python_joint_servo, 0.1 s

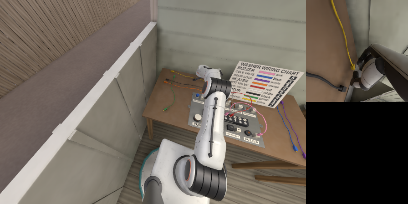R joints -5 66 56 -90 53 29, 890 -132 23, -4 -76 -64, 100 -6 0, 15, tips 24 41 155, 24 92 157, 9 62 105, -14 57 94, -31 56 84. Torso joints 537. Base. Head 22 56. Camera 9 183 751, 51 21 -83, 37 -93 0
arm.servo_j([-0.081, 1.154, 0.975, -1.578, 0.917, 0.505])
arm.gripper.move(0.015)
arm.move_thumb(0.024, 0.041, 0.155)
arm.move_index(0.024, 0.092, 0.157)
arm.move_middle(0.009, 0.062, 0.105)
arm.move_ring(-0.014, 0.057, 0.094)
arm.move_little(-0.031, 0.056, 0.084)
torso.move(0.537)
base.move(0.000, 0.000, 0.000)
head.move(0.381, 0.984)

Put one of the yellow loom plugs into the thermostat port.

arm.servo_j([-0.080, 1.183, 0.961, -1.594, 0.911, 0.528])
arm.gripper.move(0.011)
arm.move_thumb(0.024, 0.043, 0.155)
arm.move_index(0.025, 0.087, 0.157)
arm.move_middle(0.008, 0.062, 0.105)
arm.move_ring(-0.015, 0.057, 0.094)
arm.move_little(-0.030, 0.056, 0.084)
